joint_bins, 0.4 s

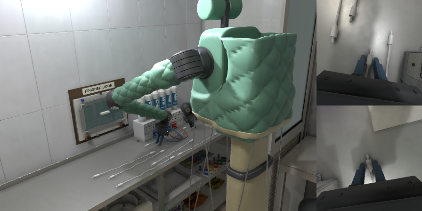R joints 55 52 -96 99 -135 81 -34, 651 -395 15, 4 -41 -91, -100 -9 0, 24. L joints 66 17 -112 92 -118 87 -1, 613 11 15, -1 40 -91, 100 4 0, 24. Torso joints 925. Base. Camera -763 1078 880, 75 -59 -31, -63 -78 -4

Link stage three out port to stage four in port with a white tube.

128 128 128 128 128 128 128 0 128 128 128 128 128 128 128 0 128 128 128 128
